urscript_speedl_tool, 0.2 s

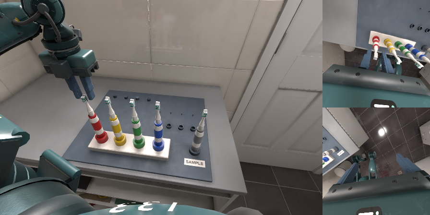R 413 147 107, 0 100 0, 88 0 -48, 110. L -217 252 334, 0 100 0, 99 0 -15, 28. Base. Head 29 42. Camera 488, 0 67 74, 100 0 0

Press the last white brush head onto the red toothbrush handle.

speedl(in_tool([0.000, 0.000, 0.000, 0.00, 0.00, 0.00]), a=5) # right
rq_move(0) # right
speedl(in_tool([0.000, 0.000, 0.000, 0.00, 0.00, 0.00]), a=5) # left
rq_move(189) # left
set_base([0.000, 0.000, 0.00])
set_head([0.00, 0.00])
